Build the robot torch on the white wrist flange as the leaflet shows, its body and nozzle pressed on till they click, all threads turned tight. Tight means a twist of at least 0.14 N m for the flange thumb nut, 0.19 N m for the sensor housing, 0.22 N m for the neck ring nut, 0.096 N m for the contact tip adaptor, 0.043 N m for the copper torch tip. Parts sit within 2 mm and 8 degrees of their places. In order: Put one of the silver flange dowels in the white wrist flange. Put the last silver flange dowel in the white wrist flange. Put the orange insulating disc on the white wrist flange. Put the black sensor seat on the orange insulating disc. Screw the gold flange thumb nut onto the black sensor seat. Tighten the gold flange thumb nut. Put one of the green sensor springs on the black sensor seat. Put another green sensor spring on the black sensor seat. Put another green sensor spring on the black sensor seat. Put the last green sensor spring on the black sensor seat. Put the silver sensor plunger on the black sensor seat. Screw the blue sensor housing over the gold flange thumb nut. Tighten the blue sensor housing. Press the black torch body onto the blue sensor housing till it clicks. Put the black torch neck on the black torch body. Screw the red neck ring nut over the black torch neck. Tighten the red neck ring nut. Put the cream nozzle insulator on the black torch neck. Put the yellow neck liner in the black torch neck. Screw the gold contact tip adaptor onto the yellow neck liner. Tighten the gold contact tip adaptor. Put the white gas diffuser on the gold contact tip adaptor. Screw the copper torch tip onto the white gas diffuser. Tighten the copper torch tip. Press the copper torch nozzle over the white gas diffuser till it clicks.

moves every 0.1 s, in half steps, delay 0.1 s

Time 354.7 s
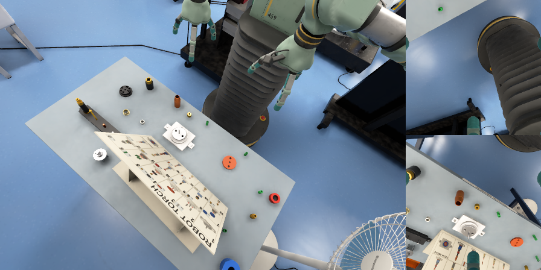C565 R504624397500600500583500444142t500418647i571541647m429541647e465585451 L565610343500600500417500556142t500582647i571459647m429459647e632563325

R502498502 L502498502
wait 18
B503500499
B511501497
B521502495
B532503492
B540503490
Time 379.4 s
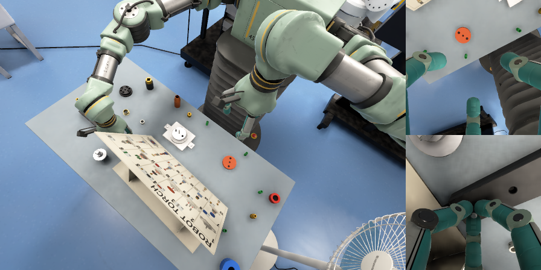C565 R440681321503600497514502599005t500490647i509505648m490506647e457606390 L535610310500600500422500562068t500542647i536479647m464479647e601562287

Rt500507495i489494493m511494493
Rt500509495i489494493m511494493
Rt500508496
hold
hold
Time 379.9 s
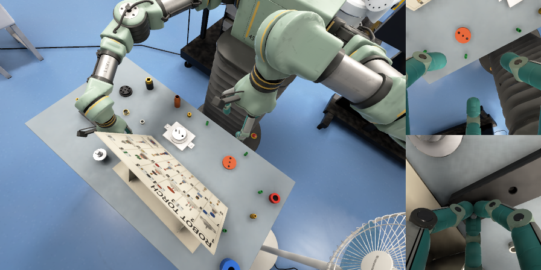C565 R440681321503600497514502599003t500491646i508504646m491505646e457606390 L535610310500600500422500562068t500542647i536479647m464479647e601562287

hold
hold
R504496503
hold
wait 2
R502474502500498500500
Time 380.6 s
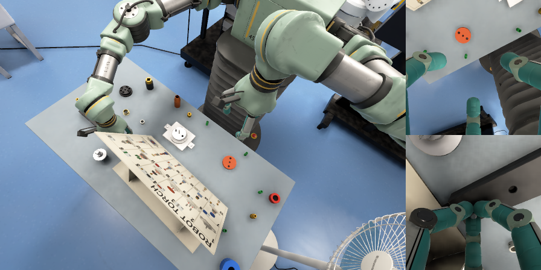C565 R440681321503600497514502599003t500491646i508504646m491505646e457606390 L535610310500600500422500562068t500542647i536479647m464479647e601562287

R502450504500494500500
R496416513500484500500
R489394526500470500500
R496382545500460500500
R514382559502454500500
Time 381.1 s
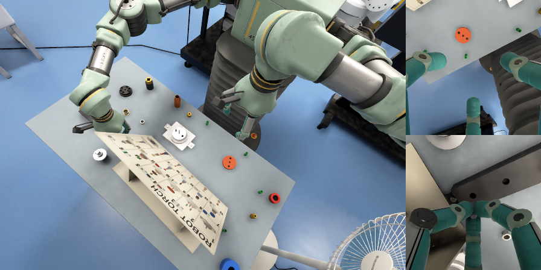C565 R439672323503600497507502600003t500491646i508504646m491505646e455599392 L535610310500600500422500562068t500542647i536479647m464479647e601562287

R554404560502452500500
R594430552502450502500
R626458536502450500500
R642476522500450500500
R648492509500450500500
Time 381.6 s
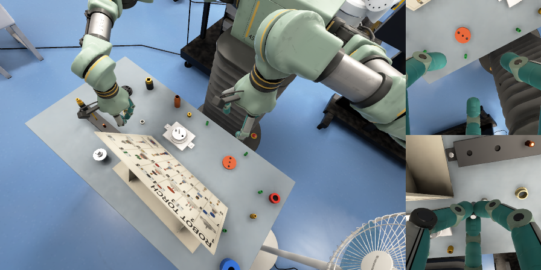C565 R449655332503600499475502597003t500491646i508504646m491505646e450587403 L535610310500600500422500562068t500542647i536479647m464479647e601562287

R651504501500450500500
R651514497500450500500e522516451
R648524493500450500500
R642536490500450500500
R633548487500450500500
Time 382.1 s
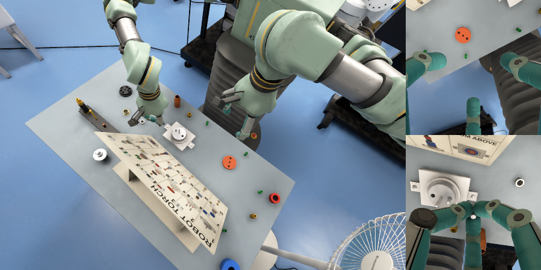C565 R475655332503600500448502585003t500491646i508504646m491505646e452587398 L535610310500600500422500562068t500542647i536479647m464479647e601562287

R610562490500454500500
R582574493500462500500
R550576496500474500500
R526568501
R510546501
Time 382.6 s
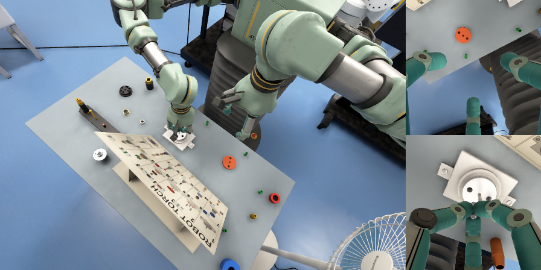C565 R497668330502600501424501565003t500491646i508504646m491505646e458594387 L535610310500600500422500562068t500542647i536479647m464479647e601562287

hold
R500508502
hold
hold
hold
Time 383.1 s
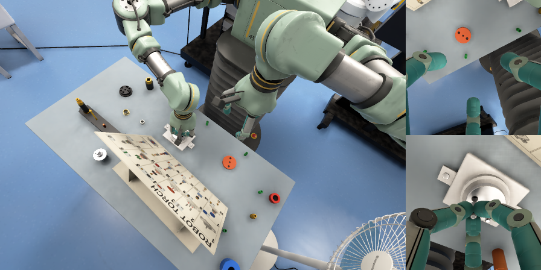C565 R499674329502600501422501562003t500491646i508504646m491505646e459598386 L535610310500600500422500562068t500542647i536479647m464479647e601562287

hold
Ri490496494m510493493
R500498502
hold
hold
R498498500
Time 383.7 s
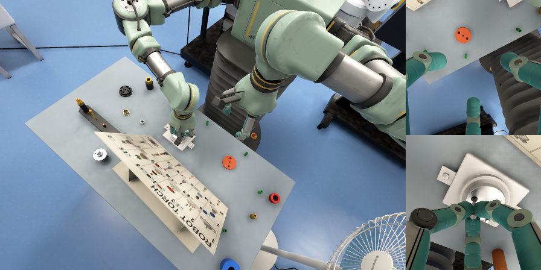C565 R498674329502600501422501562003t500491646i507505646m490505646e459598386 L535610310500600500422500562068t500542647i536479647m464479647e601562287

R498500500i490495495m511495494
R498502500
R500506500
R500508502
R500510502
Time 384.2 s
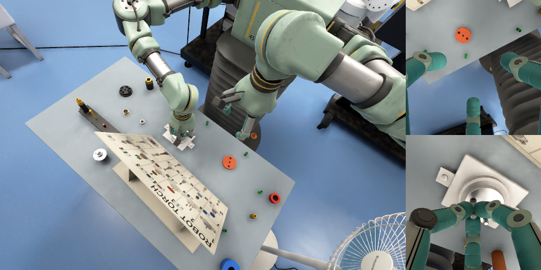C565 R498675329502600501422501563003t500491646i507505646m490505646e459598386 L535610310500600500422500562068t500542647i536479647m464479647e601562287

R500510502
R500510502
R502510502
R502510502
R502510502
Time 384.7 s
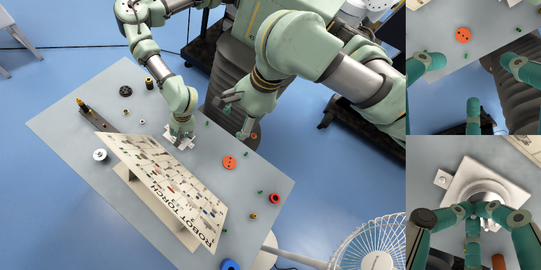C565 R498677329502600501422501563003t500491646i507505646m490505646e459600386 L535610310500600500422500562068t500542647i536479647m464479647e601562287

R500508502
R500508502i491494494
R500506502
hold
R500502502
